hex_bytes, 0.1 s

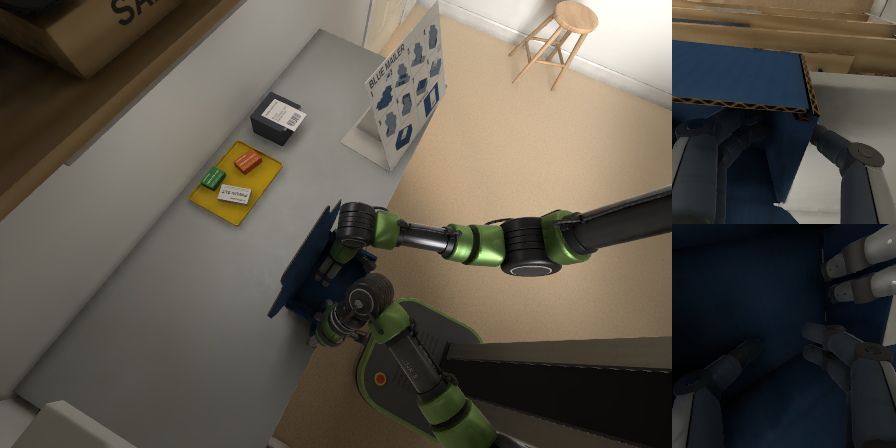R 49 781 180, -35 83 -44, -50 -56 -66, 38, tips 0 -30 146, 12 25 147, -12 25 146. L 26 791 66, -26 96 14, -48 0 -87, 22, tips 0 17 143, 12 -23 146, -12 -21 147. Base. Camera 1617, 8 92 38, 100 -9 0

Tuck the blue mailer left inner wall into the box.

7FF7F97F97E981A8129DB80080D7FC800800800800800800800800800800800800F2580080080080081480380080D7F7800800800
